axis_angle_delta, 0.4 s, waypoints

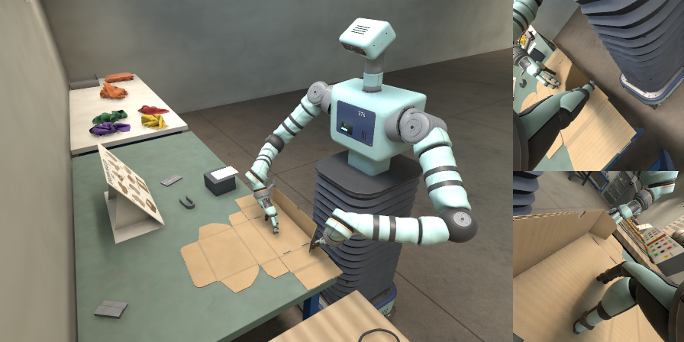R 431 -46 794, 1 1 -100, 9 100 1, 75, tips 13 -4 105, 17 82 107, 3 86 104. L 375 237 817, 1 27 -96, 7 96 27, 24, tips 47 -87 62, 22 -120 82, 5 -126 88. Base. Camera 908 751 1576, -41 -77 -50, -87 49 -4

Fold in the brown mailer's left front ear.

right position: -0.1 -0.2 -0.7; rotation: -0.93 0.37 0.03 0.9; gripper: 6.0; thumb: 0.0 0.5 0.1; index: 0.0 0.0 0.0; middle: 0.0 -0.3 0.1
left position: 3.6 -4.5 -0.4; rotation: 0.03 -0.01 -1.00 11.1; gripper: 2.5; thumb: 0.0 0.0 0.0; middle: -0.4 -0.4 -0.5
base: 0.1 0.1 -0.1
